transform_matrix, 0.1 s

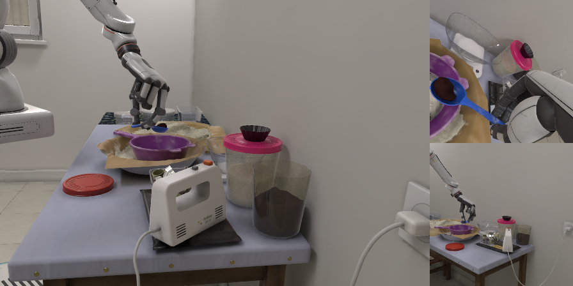R 336 -337 179, -28 -2 -96, 36 -93 -9, 10, tips 21 48 177, 33 79 178, 9 80 178, -14 61 80, -31 59 73. Camera -296 -1159 395, 73 63 -26, 66 -75 5
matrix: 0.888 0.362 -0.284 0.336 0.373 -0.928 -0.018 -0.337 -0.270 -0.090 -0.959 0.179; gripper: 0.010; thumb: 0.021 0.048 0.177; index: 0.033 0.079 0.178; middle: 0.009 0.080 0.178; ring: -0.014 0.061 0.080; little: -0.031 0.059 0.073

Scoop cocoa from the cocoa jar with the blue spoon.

matrix: 0.864 0.395 -0.312 0.341 0.403 -0.914 -0.042 -0.337 -0.302 -0.089 -0.949 0.181; gripper: 0.000; thumb: 0.022 0.063 0.173; index: 0.032 0.071 0.175; middle: 0.008 0.075 0.176; ring: -0.015 0.060 0.079
